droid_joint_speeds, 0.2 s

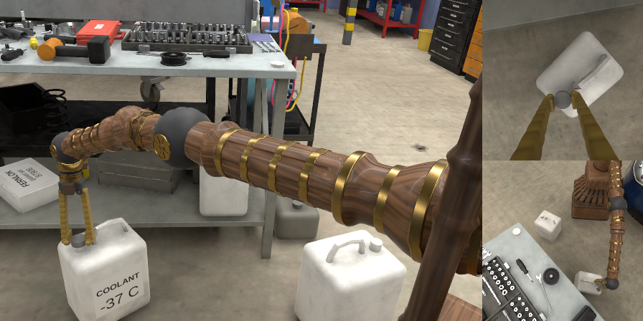R joints -89 91 25 4 65 -137, 28 1205 349, -6 -2 -100, 70 -71 -2, 46. Camera -492 125 1230, 69 56 -46, 64 -76 5

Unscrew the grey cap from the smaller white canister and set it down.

[0.00, -0.03, 0.04, -0.01, -0.01, -1.27, 0.74]
